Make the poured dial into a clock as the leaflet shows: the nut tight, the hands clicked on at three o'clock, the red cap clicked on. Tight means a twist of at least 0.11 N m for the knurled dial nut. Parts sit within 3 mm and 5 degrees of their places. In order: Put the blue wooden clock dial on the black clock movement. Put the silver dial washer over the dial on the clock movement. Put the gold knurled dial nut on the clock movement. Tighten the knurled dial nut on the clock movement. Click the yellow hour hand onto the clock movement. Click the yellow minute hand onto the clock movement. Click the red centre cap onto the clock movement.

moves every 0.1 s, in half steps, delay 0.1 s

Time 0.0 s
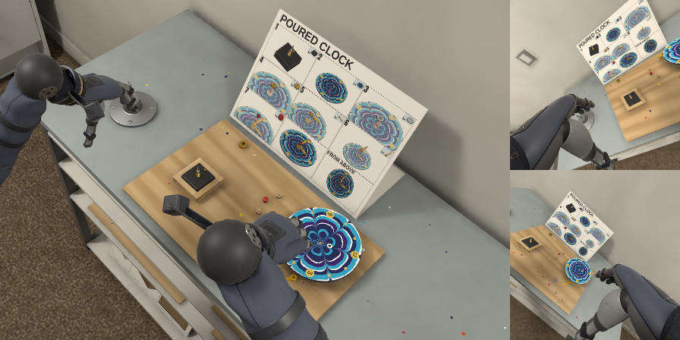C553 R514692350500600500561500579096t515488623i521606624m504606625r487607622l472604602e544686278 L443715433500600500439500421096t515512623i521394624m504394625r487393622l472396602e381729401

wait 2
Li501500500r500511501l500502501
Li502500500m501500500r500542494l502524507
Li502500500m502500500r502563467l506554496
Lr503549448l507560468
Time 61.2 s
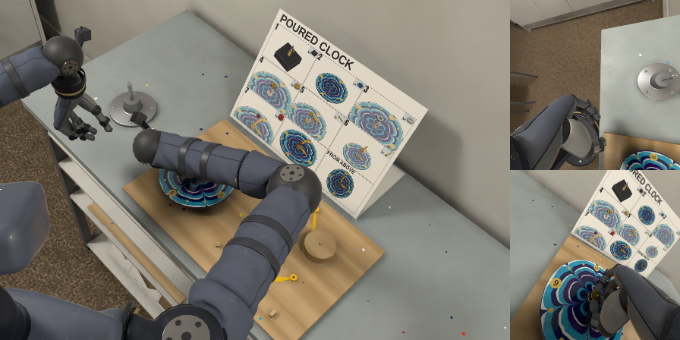C553 R484767442503600502583496555008t517531606i518562609m506545563r490543556l478541551e529699386 L430740450557582492581442489032t515477624i524430625m506430625r490459566l478461560e361695401

R502500502500454500500t500497501i500502500
R502500502500426500500t500496500i500503500e558480464
R502500502498404500500t499496501i499504500
R502500500498392500500t499497500
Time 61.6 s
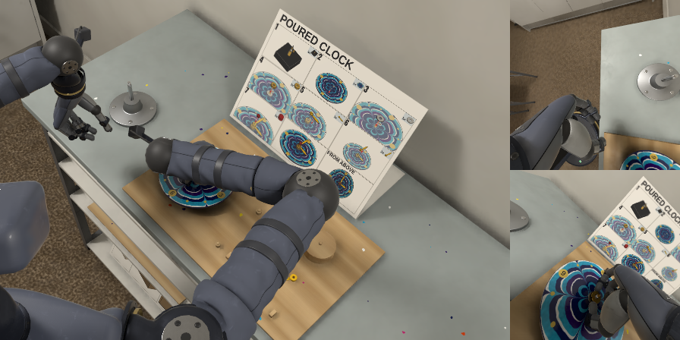C553 R485767442503600503556496583013t517527607i518566609m506545563r490543556l478541551e536697383 L430740450557582492581442489032t515477624i524430625m506430625r490459566l478461560e361695401

R500500500500388502500t500500499i500502499m500499504r500498502l500499502e570482438
R498498500502396502500m500500506r500498506l501498505
R498498500500414502500i500500499m500500506r500500505l500499504e530468468 Le500500500
R498498500500428502500m500500506r500500503
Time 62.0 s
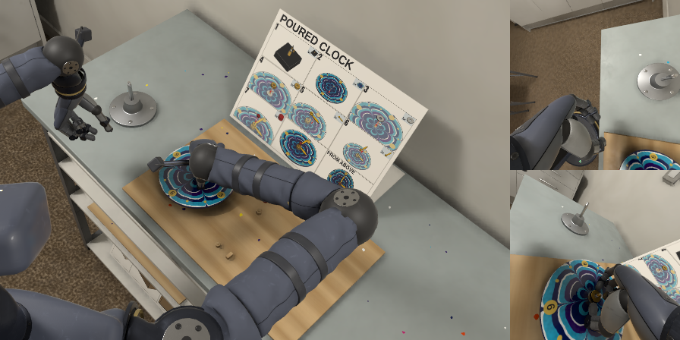C553 R485767442500600503482497598015t517526606i517568608m506544568r490541560l478540554e549693371 L430740450557582492581442489032t515477624i524430625m506430625r490459566l478461560e361695401

R498496502500434502500m500499505r500500502l500500502
R500498502500442502500
R501498504502448502500m500500502r500500502
R499500504502450500500r500500502l500500502
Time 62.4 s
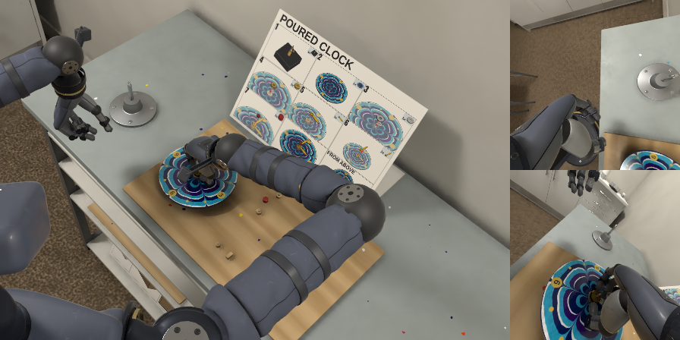C553 R485767443498600502440497580014t517527606i517568608m506543573r490541563l478540557e551688369 L430740450557582492581442489032t515477624i524430625m506430625r490459566l478461560e361695401

R498500502500450500500e502542502
R498500500500446500500r500500502
R500500500500436500500l501500501
R498498500500428500500r500499501l501499501
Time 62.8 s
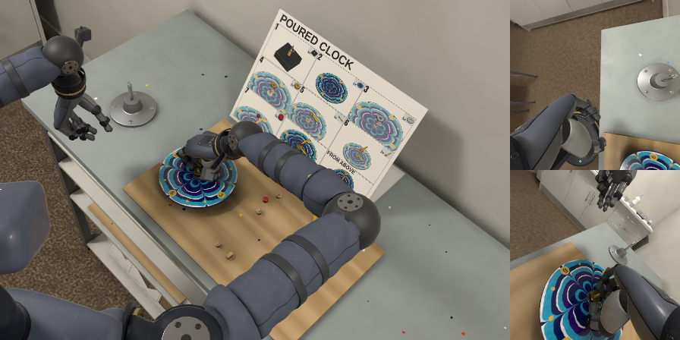C553 R484767443498600502411497545014t517527606i517568608m506544574r490541565l478540559e550697370 L430740450557582492581442489032t515477624i524430625m506430625r490459566l478461560e361695401

R496500499500416500500
R496500501500402500500e435524555
R496500501500392500500
R496500501500390500500
